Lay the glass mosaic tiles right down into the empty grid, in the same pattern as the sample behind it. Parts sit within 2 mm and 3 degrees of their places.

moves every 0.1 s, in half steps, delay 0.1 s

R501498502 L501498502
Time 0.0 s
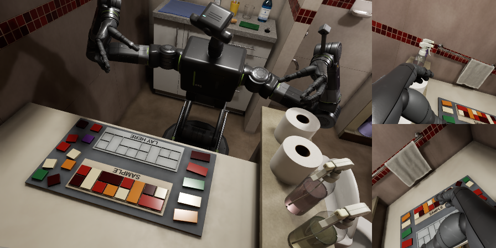C546 R459592414571545446432522430096t515488623i521606624m504606625r487607622l472604602e413631491 L594589387414545474481519596096t515512623i521394624m504394625r487393622l472396602e669641422

hold
R501500502 L501500502
Re500494517 Le500502504
Re502488527 Le498502507
R501498502e502482533 L501498502e497502508
Re502482538 Le493506505
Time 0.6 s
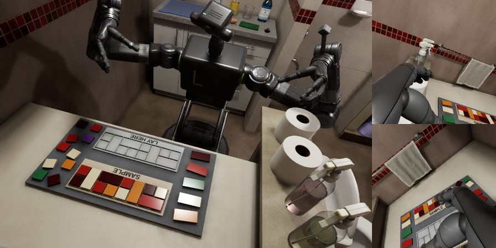C546 R459592414571545446432522430096t515488623i521606624m504606625r487607622l472604602e413629495 L594588387414544474480519596096t515512623i521394624m504394625r487393622l472396602e669641423

Re503478542 Le489508504
Re505472545 Le485508506
Re505466552 Le483510506
Re505462554 L499502503e482510509
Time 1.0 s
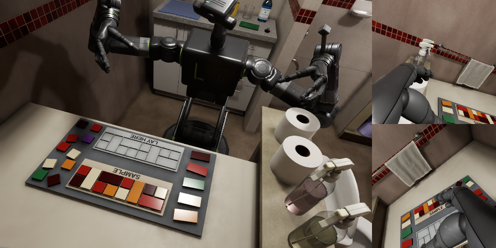C546 R459592414571545446432522430096t515488623i521606624m504606625r487607622l472604602e413625501 L594589387414544474481519596096t515512623i521394624m504394625r487393622l472396602e667642423

Re507460551 Le482510513
Re509456550 Le479510519
Re509452550 Le478510521
Re507452547 L501500502e479508523
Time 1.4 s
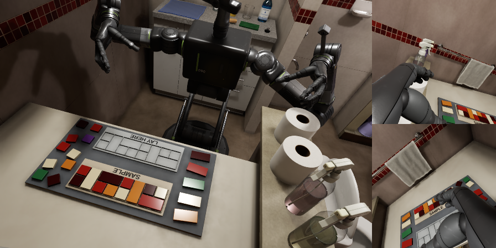C546 R459592414571545446432523430096t515488623i521606624m504606625r487607622l472604602e415614514 L593589387414544474481519596096t515512623i521394624m504394625r487393622l472396602e662645427

Re508454542 Le480506527
Re508452538 Le479504529
Re507452536 L501498502e480504531
Re508452531 Le481502533
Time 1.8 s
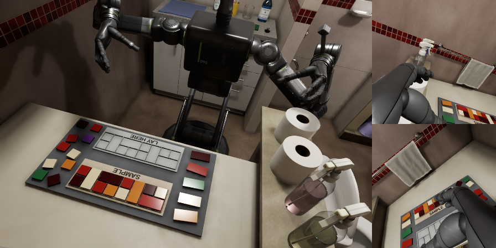C546 R459593414571545446432523430096t515488623i521606624m504606625r487607622l472604602e416607520 L593589387414544474481519596096t515512623i521394624m504394625r487393622l472396602e659646431

Re506454528 Le481500535
Re506454526 Le480500538
R501498502e505454524 Le480498538
Re506456521 L500498500e481496539
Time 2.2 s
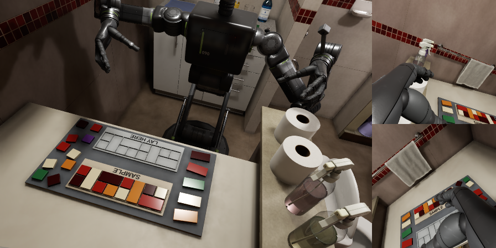C546 R459593414571545446432523430096t515488623i521606624m504606625r487607622l472604602e418595527 L594589388414545474481519596096t515512623i521394624m504394625r487393622l472396602e653646440

R500498500e504462516 Le483496534
Re502470512 Le488496526
Re503480507 Le492496518
R500496500
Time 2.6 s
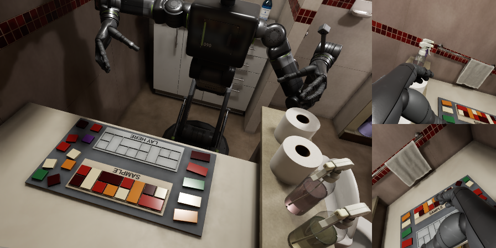C546 R459593415571545446432523430096t515488623i521606624m504606625r487607622l472604602e418589529 L594589388414545474480519596096t515512623i521394624m504394625r487393622l472396602e651646445

Re501490504 L502496499e495496510
hold
hold
hold
